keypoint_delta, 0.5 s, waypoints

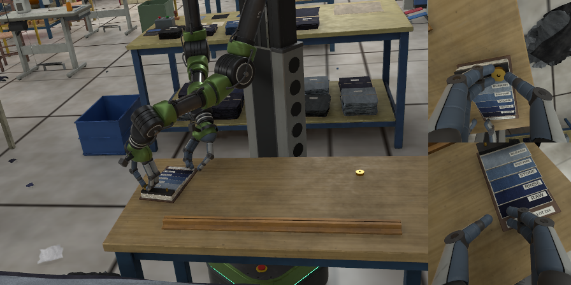R -156 781 1450, -37 76 -53, -82 -1 57, 24, tips 0 -21 145, 12 20 147, -12 20 147. L -305 762 1324, 4 100 -3, -80 5 60, 15, tips 0 16 145, 12 -17 146, -12 -14 146. Base. Camera 1670, -5 44 90, 99 12 0

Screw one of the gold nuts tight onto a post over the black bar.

R499505501506501498498501503t500500500i500500500m500504502 L506499500525499498456502502t500485494i500513495m500510496 B500500500
